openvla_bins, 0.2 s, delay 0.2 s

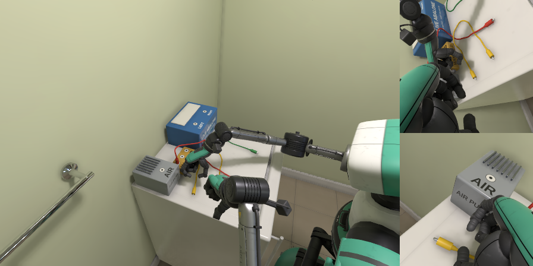R -20 180 803, 0 95 32, -99 -4 10, 13, tips 17 27 107, 18 67 108, 6 43 75, -10 40 66, -21 39 60. L 43 209 571, -37 77 52, -12 52 -85, 14, tips 17 -26 107, 17 -67 108, 6 -43 74, -10 -40 66, -21 -39 60. Base. Camera 1553, -1 -78 -63

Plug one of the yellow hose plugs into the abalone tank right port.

129 133 132 128 128 128 35 128 128 128 128 128 128 128 128 128 128 128 128 128 128 128 128 128 128 128 128 128 36 128 128 128 128 128 128 128 128 128 128 128 128 128 128 128 128 128 128
